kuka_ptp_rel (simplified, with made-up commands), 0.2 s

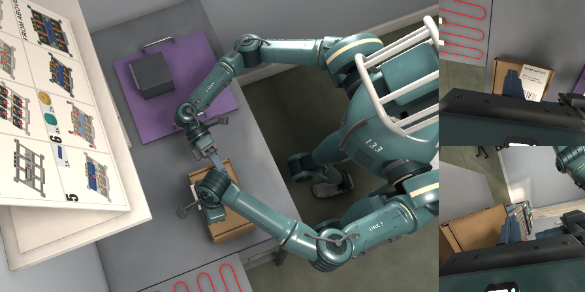R joints 72 34 -68 75 -36 73 -161, 499 -32 969, -28 92 -28, 3 30 95, 0. L joints 108 13 -93 63 -83 92 52, 583 66 1006, 17 1 -98, 4 -100 0, 0. Torso joints 296. Base. Camera 594 409 2301, -7 -37 -93, -95 30 -4

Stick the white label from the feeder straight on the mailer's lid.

R: PTP_REL {A1 -0.52, A2 -0.58, A3 0.19, A4 -0.41, A5 0.54, A6 0.72, A7 -0.95}
R: GRIP(0.3)
